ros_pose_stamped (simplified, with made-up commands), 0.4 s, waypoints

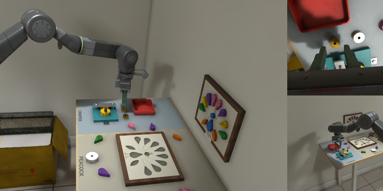R 684 375 56, 0 0 -100, 10 -99 0, 37. Camera 771 -696 680, 0 88 -48, 99 5 10
pose: {position: {x: 0.6836, y: 0.3751, z: 0.0561}, orientation: {x: 0.999, y: 0.051, z: 0.002, w: 0.001}}
gripper: {position: 0.0372}

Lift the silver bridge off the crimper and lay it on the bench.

pose: {position: {x: 0.6455, y: 0.3643, z: 0.0789}, orientation: {x: 0.992, y: 0.077, z: 0.102, w: -0.015}}
